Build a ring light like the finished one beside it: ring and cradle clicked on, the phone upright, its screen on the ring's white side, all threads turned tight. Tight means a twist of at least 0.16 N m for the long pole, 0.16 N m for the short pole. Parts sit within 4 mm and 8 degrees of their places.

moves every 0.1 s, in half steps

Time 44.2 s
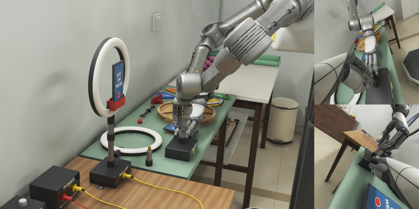C520 R544677638491598485453483413039t530605601i529655604m505666610r481656605e572582738 L531650607499600500507500400011t516463634i525435635m507437635r489441631e565549518

L498498500498568498500t501479493e402430559
L498498500498574498500t501480492
L500498504498580498500t501481493i498513496m499508497
L502498506498592496500t501482494m499509497
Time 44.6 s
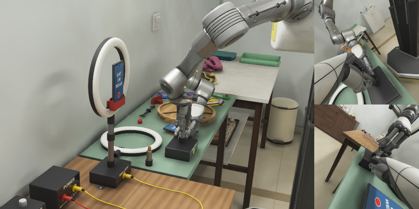C520 R544677638491599485453483413039t530605601i529655604m505666610r481656605e572582738 L531650607499600500455499410011t517462634i526434635m506436636r489441631e550541528

L502496506498604496500t501482494e446526563
L502496506498612498500t501481493
Rm498480518 L502498506498614498500t501481493
R506510506 L502498504498612498500t501480493e444518585
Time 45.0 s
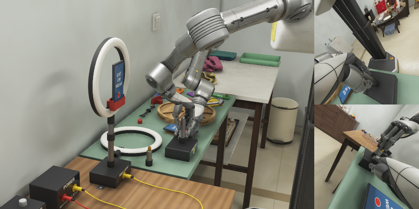C520 R544677638491599485453483413040t530605601i529655604m505666610r481656605e572582738 L531650607500600501405500468011t516463634i526435635m506437636r489441631e540546541

L504498504496614498500t501480493i498512496
L504496504496614500500t501480493
L504496504496614500500t501480493e462508575
L504498504498612500500t501480493
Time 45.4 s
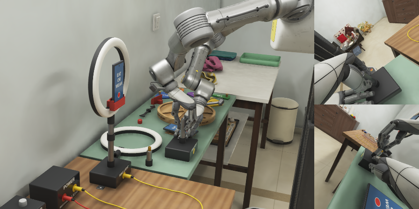C520 R544677638491599485453483413039t530605601i529655604m505666610r481656605e572582738 L531650607500600501411500546011t516463634i526435635m506437636r489441631e531547556

L504498502498614500500t500480493
L504496502498614502500t500480493e477496555
L504496502498612502500t500480492m501507497e477484551
L504498502498612502500t500480492
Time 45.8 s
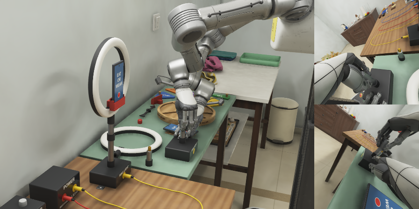C520 R545676638491599485453483413039t530605601i529655604m505666610r481656605e572582738 L532650607501600500471500596011t516463634i526435635m506437636r489441631e527546566

L504496500498610502500t500480492
L504496502498592502500t500479492
L504496502500570500500t500479492
L502496502500540500500t500479493
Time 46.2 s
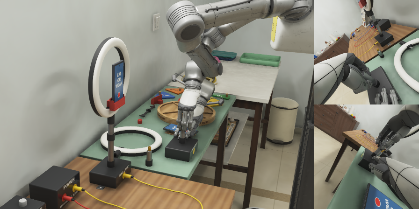C520 R545676638491599485453483413039t530605601i529655604m505666610r481656605e572582738 L532650607501600500530500596011t516463634i526435635m507437636r489441631e525544569

Rm498480518 Lt500480493
L502496502t500479493
L502496502500500502500t500485495i498508497m499505498
Rm498480518 Lt500486495
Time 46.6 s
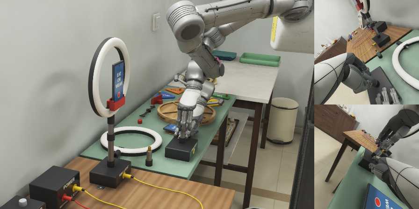C520 R545676638491599485453483413039t530605601i529655604m505666610r481656605e572582738 L532650607500600499532500595011t516463634i525435635m506437636r489441631e525544569

Lt500488496i498506498m500504498
L502496500500496500500t500496499i500503499m501502499
L502496500500488500500t500500501i501500500m501500500
L502496500500480500500t500501500m500499500r500499500
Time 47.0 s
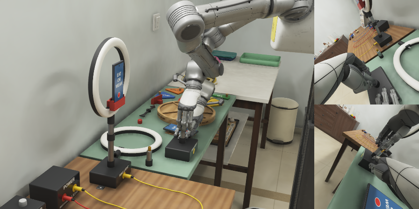C520 R545676638491599485453483413039t530605601i529655604m505666610r481656605e572582738 L532650607500600499527500596014t516465635i526434635m507436636r489441631e525544569

L500498500500472500500i500499500r500498500
L500498500500444502500t500500499m500499500r500498500
L500498500500412502500t500501500i499497500m500497500r500497500
L500498500500394500500t499505500i500494500m500493500r500492500
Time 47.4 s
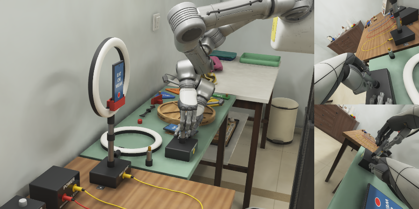C520 R545676638491599485453483413039t530605601i529655604m505666610r481656605e572582738 L532650607499600500490500599018t516467635i526433635m507434636r489439631e526545568

L500500502500388500500t499506499i499494500m500493499r500489500
L500500502500388500500r500490500
L502498500500388500500t500501500i499499500e517500458
L502498500500388500500r500498500
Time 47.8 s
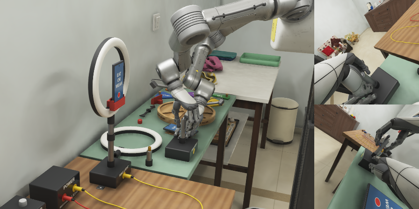C520 R545676638491599485453483413039t530605601i529655604m505666610r481656605e572582738 L532650607499600499416500554029t515472634i525427635m507427635r489427631e529546561

L502498502502388500500
L500498500502390500500e532496437
L500498500502388500500
Rm498480517 L500498500502388500500
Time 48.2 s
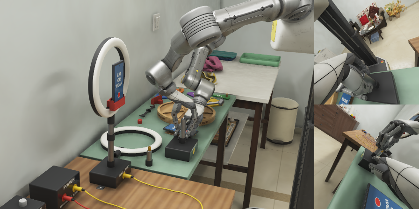C520 R545676638491599485453483413039t530605601i529655604m505666610r481656605e572582738 L532650607500600499403500477028t515472634i525427635m507427635r489427631e535545548

L502498500502388500500e548486427
L502500500502390500500
L502500500502390502500
L502498500500402502500e543476447
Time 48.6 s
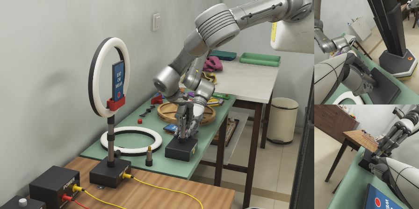C520 R545676638491599485453483413039t530605601i529655604m504665610r481656605e572582738 L532650607500600498447499415028t515472634i525427635m507427635r489427631e546542533

L502498500500418502500
Rm499481517 L500498502502430502500
L504500504502438502500e543508461
L506498506504438502500e571550450
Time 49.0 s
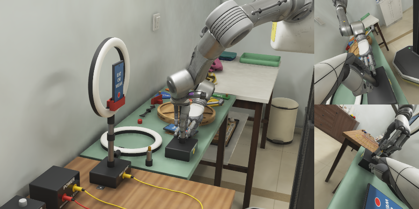C520 R544676638491599485453483413039t530605601i529655604m505666610r481656605e572582738 L531650607501600498494498400028t515472634i525427635m507427635r489427631e553539526

L508498506504436502500
Rm498481517 L506498500502432502500
L504500502500426504500
L502500502500414504500
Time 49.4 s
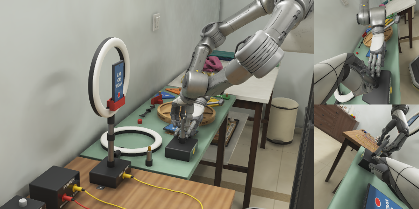C520 R545676638491599485453483413039t530605601i529655604m505666610r481656605e572582738 L532650607502600499543498410028t515472634i525427635m507427635r489427631e573557516

L502500502500402504500
L500498500500394504500
L500498500500390504500
L500498500498386504500
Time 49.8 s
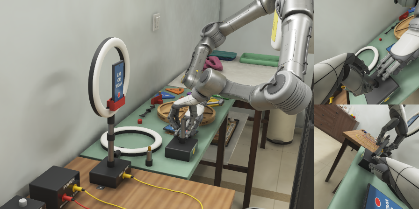C520 R545676638491599485453483413039t530605601i529655604m504666610r481656605e572582738 L532650607502600501593499464028t515472634i525427635m507427635r489427631e598585520

L502500500496386504500
L502498502496388504500e546626633
L502498504496392502500t500497500i500502500m500502500r500502500
Rm499481517 L502498504498412502500t501494500i500505500m500505500r500505500
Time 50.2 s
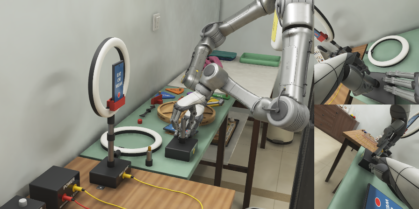C520 R545676638491599485453483413039t530605601i529655604m505666610r481656605e572582738 L531650607501600501592499539026t515470634i525428635m507428635r489428631e610611545

L504498504496436502500i500505500r500505500e502546590
L502498502496466502500t501495500i500505500m500505500r500505500
Lt501496500i500505500m500505500r500505500
Lt500498500i500506500m500505500r500505500
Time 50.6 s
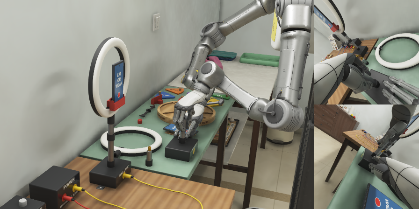C520 R545676638491599485453483413039t530605601i529655604m505666610r481656605e572582738 L532650607500600500582500558015t516466635i525434636m507435635r489435631e610617557

Lt500501500i500501500m500505500r500505500
Lt500497499i500502499m500501500r500506500
Lt501488497i499506498m500502499
L502500502500502500500t502482495i499510497m499503498
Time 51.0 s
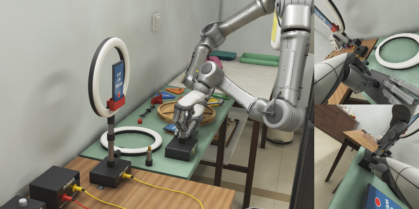C520 R545676638491599485453483413039t530605601i529655604m505666610r481656605e572582738 L532650607500600499582501557013t516465634i525435636m507436636r489441632e610617557

L502500500500516500500t502483495m499504498
L502498500500536500500t502484495i499510497m500505498
L500498500500570500500t501484495
L500500500500598498500t502482494i498511496m500506498e477416369
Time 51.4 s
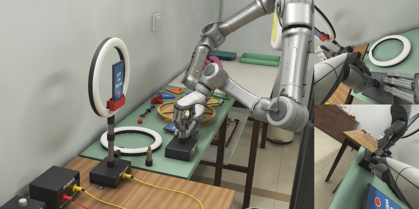C520 R545676638491599485453483413039t530605601i529655604m505666610r481656605e572582738 L532650607500600499597500525012t516464634i526436636m507436635r489441631e610612547

L500498500502610498500t502479493i497512496m500506497
L500498500502612498500t502478492i497512495e447372371
L500498500502614500500t502478492m500506497
L502500502502614498500t502478492i498513495
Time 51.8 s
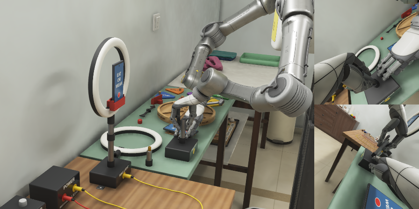C520 R545676638491599485453483413039t530605601i529655604m504666610r481656605e572582738 L532650607500600498585499448011t516463634i525436635m507436635r489441631e599588522

L502498502502614498500t502478492
L502498502504610498500t502478492
Rm499482517 L500498502504596498500t502478492
L500498500502584498500t502478492i498512496e371376527
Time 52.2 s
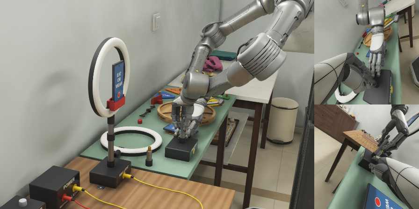C520 R545677638491599485453483413039t530605601i529655604m505666610r481656605e572582738 L531650607499600499528499404011t516464634i525436635m506437635r489441631e575559516

L500498500500576498500t502478492e379392545
R504510504 L500498500500570498500t502478492
Rm499482516 L498498498500570498500t502478492e408436560
R504512504 L500498500498574498500t502478492
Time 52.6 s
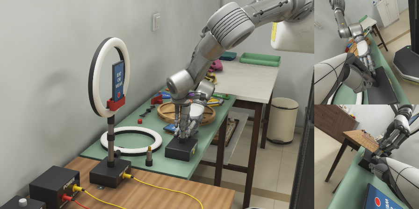C520 R545676638491599485453483413039t530605601i529655604m505666610r481656605e572582738 L531650607499600500478499403011t516463634i525435636m507435635r489441631e554540525

L502498502498586498500t501480493i498515495m500507497
Rm498482517 L502498504500602496500t501480493
L502498504500610496500t501480493i498514495
L502498504498612498500t501479493e442522576
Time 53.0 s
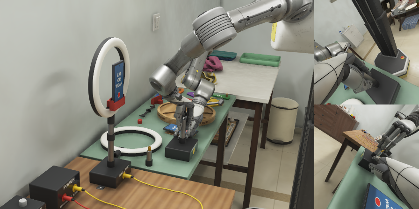C520 R544677638491598485453483413040t530605601i529655604m505666610r481656605e572582738 L531650607500600500419500441011t516463634i525436636m507436635r489441631e544544535

Rm498482516 L502496504498614500500t501479492
L504498502498616500500t501479492
L504498502498614498500t501479492e452510581
Rm498482516 L504496502496614498500t501479492
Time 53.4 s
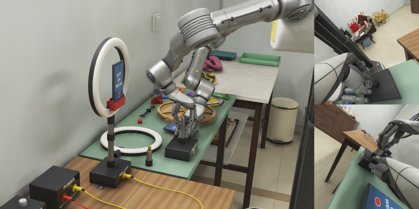C520 R544677638491598485453483413040t530605601i529655604m505666610r481656605e572582738 L531650607500600501402500518011t516464634i525436636m507436635r489441631e534547551

L504496502498614500500t501478492
L504496500498614500500t501478492e472502561
L504496500498612500500t501478492
L504496500498614500500t501478492e475484555
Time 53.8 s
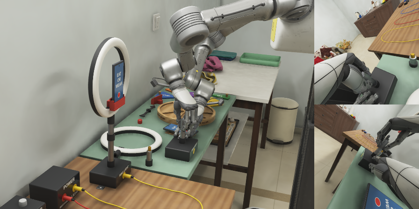C520 R544677638491598485453483413039t530605601i529655604m505666610r481656605e572582738 L531650607500600500445500583011t516464634i525436636m507436635r489441631e529547562

L502496500498614500500t501478492
Rm497481517 L502496500498614500500t501478492
L502496500500602502500t501478492
L504496500500580502500t501478492
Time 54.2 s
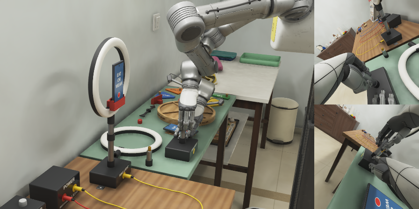C520 R545677638491599485453483413039t530605601i529655604m505666610r481656605e572582738 L532650607500600500516500599011t516464634i525436636m507436635r489441631e526545568

L502496500500552500500t501478492
L502496500t501478492
Lt501478492
Lt501478492
Lt501478492
L502496500500498500500t500489497i499507498m500503499
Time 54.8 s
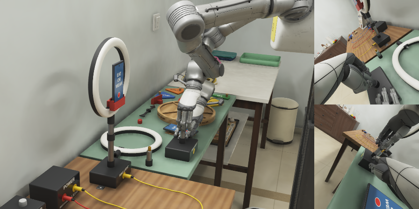C520 R544677638491599485453483413039t530605601i529655604m505666610r481656605e572582738 L532650607500600500532500595011t516464634i525436636m507436635r489441631e526544569

L502496500500494500500t500499500i500501500m500501500
L502496500500486502500t500501500i500499500m500499500r500499500
L500498500500480502500
L500498500500460500500t500500499i500499499m500499499r500498500
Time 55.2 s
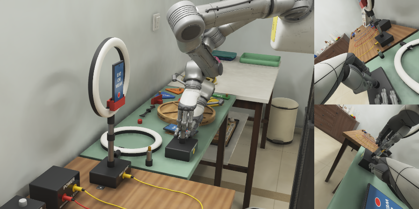C520 R545677638491599485453483413039t530605601i529655604m505666610r481656605e572582738 L532650607500600500523500597015t516466635i525435636m507435635r489441631e526544569

L500498500500430500500i500499500m500499500r500498500
L500498502500408500500t500503499i500495500m500495500r500495500
L500498502500398500500t499506499i499493500m500493500r500489500
L500498502500398500500t499506500r500489500
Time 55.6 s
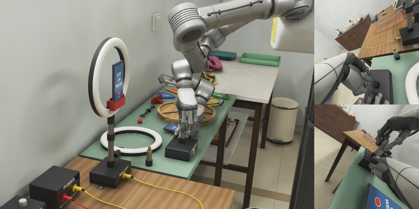C520 R544677638491599485453483413039t530605601i529655604m505666610r481656605e572582738 L531650607499600500465500594023t515470634i525430636m507430635r489435631e527546566

L502498502500398500500t500502501r500492500e511502472
L502500500500398498500i500499500
L500498500500398500500
L500498500502398500500e523498449
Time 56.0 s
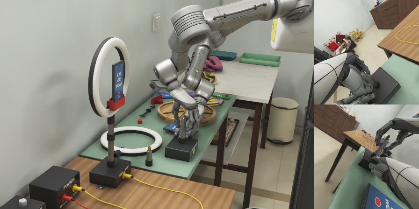C520 R545677638491599485453483413039t530605601i529655604m505666610r481656605e572582738 L532650607500600499411500546028t515472635i525427635m507428635r489427631e530546558

Rm498481518 L500498500502398500500
L500500500502398500500
L502500500500398500500e538496437
Rm497482517 L502498500500408500500t501495500i500504500m500503501r500504500
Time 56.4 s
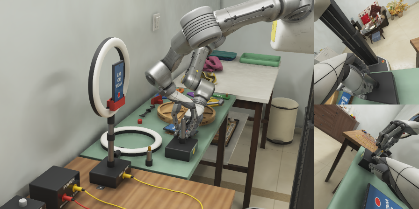C520 R545677638491598485453483413040t530605601i529655604m505666610r481656605e572582738 L532650607500600499403500476028t515472635i525427635m507428635r489427631e537545546

Rm497482516 L500498500502428500500t501494500i500505500m500504501r500505500
L500498502502454502500t501494500i500505500m500505500r500505500
Rm498483516 Lt501495500i500506500m500506500r500505500
Rm498481516 L502500502502494500500t500499500i500505500m500506500r500505500
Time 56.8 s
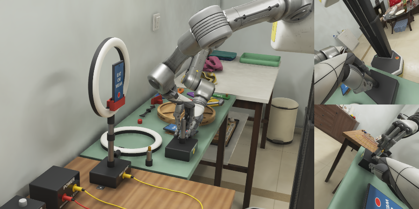C520 R545677638491598485453483413039t530605601i529655604m504666610r481656605e572582738 L531650607500600499418499443016t516466635i525433636m507433636r489433632e542544539

R504512506 L502500502i500506500m500506500r500506500
L502500500500500500500t501494498i500503499m500501499r500506500
Lt502485496i499506498m500502498
Rm498481517 Lt502477493i498509496m499505497
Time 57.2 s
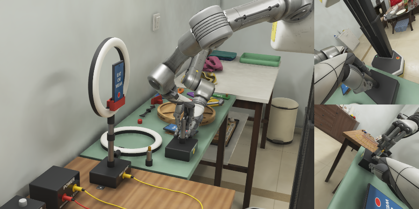C520 R545677638491599485453483413039t530605601i529655604m505666610r481656605e572582738 L531650607500600500418500442013t516465634i525436636m507435636r489440632e542544538

L502498502500508500500t502477492i498511495m499507497
L502498502500520500500t502478492i498512495r500501500
L502498502500544500500t502478492m500507497e475506535
L502498502500574500500t502478492
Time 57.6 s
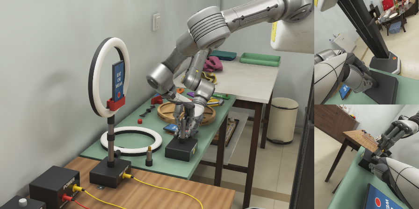C520 R544677638491598485453483413039t530605601i529655604m505666610r481656605e572582738 L531650607500600500410500455011t516463634i525436635m506435635r489441632e540544541

L502498502500596500500t502479492e456508569
Rm498481518 L502498502498602500500t502479492
L502498502498604500500t502479492
L502498500498604500500t502479492e468506565
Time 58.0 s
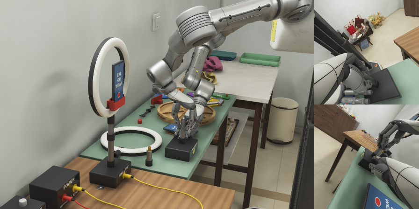C520 R544677638491598485453483413040t530605601i529655604m505666610r481656605e572582738 L531650607500600500403500524011t516463634i525436635m506436635r489441632e532546554

L502498500498602500500t501479492
Rm497481517 L502498500498602500500t501479492
L502498500498604500500t501478492e481496546
L502498500498604500500t501479493
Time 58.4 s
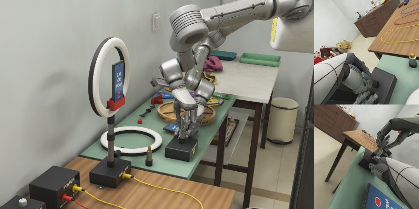C520 R545677638491598485453483413040t530605601i529655604m505666610r481656605e572582738 L531650607500600500444500583011t516463634i525436635m506436635r489441632e528546564

L500498500498602500500t501478493
L500498500500602500500t501479492
L500498500500592500500t501478492
Rm498481517 L500498500500572502500t501478492
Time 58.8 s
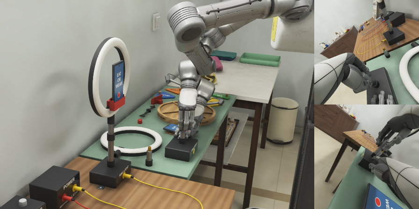C520 R545677638491599485453483413040t530605601i529655604m504666610r481656605e572582738 L531650607501600500511500599011t516463634i525436635m506436635r489441632e526545568

L500496500500548502500t501479492
Lt501479492
Lt501479492
Lt501479492
L500498498500500500500t500479492
Lt500479492
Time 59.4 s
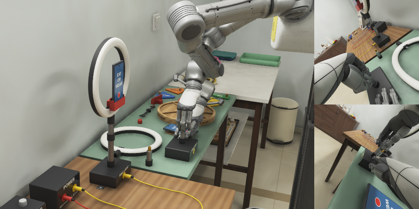C520 R545677638491598485453483413039t530605601i529655604m504666610r481656605e572582738 L531650607501600500532500595012t516463634i525436635m506436635r489441632e526544569

Lt500479492
L500496500500496502500t500489497i499506498m500503499
Rm499480516 L500496500500492502500t500499500i500500501m500500501
Rm499481516 L500498498500484500500t500501500i500499500m500499500r500499500
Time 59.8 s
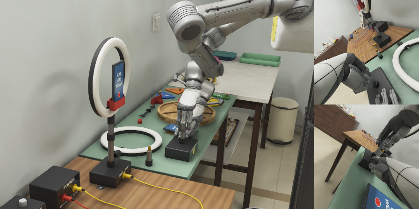C520 R545677638491598485453483413039t530605601i529655604m505665610r481656605e572582738 L531650607500600499529501596014t516465635i525435636m506435636r489441632e526544569

L500498498500476500500
Rm499480517 L500498498500454500500t500500499i500499499m500499499r500498500
L500498498500420500500i500498500m500498500r500498500
Rm498479518 L500498500500394500500t500503499i500495500m500495500r500495500
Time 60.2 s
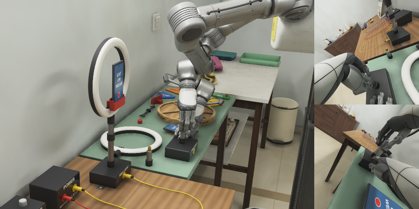C520 R544677638491599485453483413039t530605601i529655604m505665610r481656605e572582738 L531650607500600500486500599018t516468634i525433635m506433635r489439632e526545567

Rm498481517 L500500502500386500500t499505499i500494500m500494500r500490500
L502500502500384500500t499505500m500495500r500489500
L502498500500384500500t500502500r500492500e515502462
Rm498479519 L502498500500384500500
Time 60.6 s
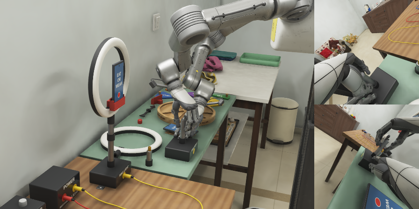C520 R544677638491599485453483413039t530605601i529655604m505666609r481656605e572582738 L531650607499600499418500557028t515472634i525428635m506427635r489427632e529546561

L502498500500384500500t500499500i500499500
L502498502502384500500e534500435
Rm498480518 L502498500502384500500
L500500500502382500500e544490427
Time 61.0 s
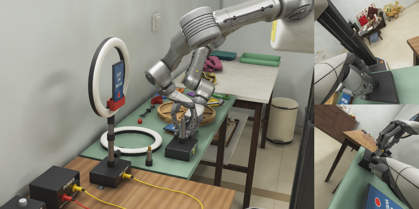C520 R544677638491598485453483413039t530605601i529655604m505666610r481656605e572582738 L531650607500600499402500479028t515471634i525427635m506427635r489427632e535546548

L500500500502382500500
L500498500502384502500
L502498500502384502500e554478431
L502498500502394502500
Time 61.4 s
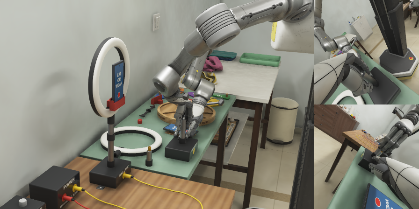C520 R545677638491598485453483413039t530605601i529655604m505666610r481656605e572582738 L531650607500600498449499414028t515471634i525427635m506427635r489427632e546542533

L502500500502408502500
L502500502502422502500
L504498504504432502500e561530452
L508496506504436500500
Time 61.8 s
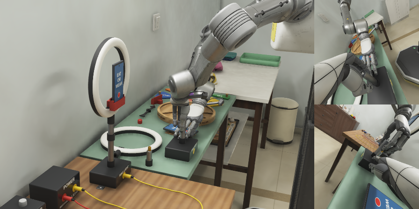C520 R544677638491598485453483413039t530605601i529655604m505666610r481656605e572582738 L530650607501600498496498400028t515471634i525427635m506427635r489427632e555541524

L510498504502434502500
L506498502502430504500
L502500502502426504500
L500500502500412504500
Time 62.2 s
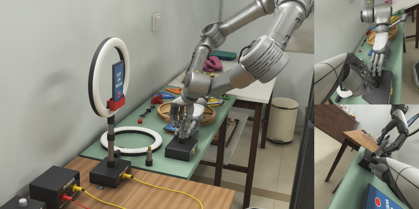C520 R545677638491598485453483413039t530605601i529655604m504666610r481656605e572582738 L531650607501600499550499413028t515471634i525427635m506427635r489427632e577560515

L500500502500396504500
L502498500500384504500
L502498500500382504500
L502498500498382504500
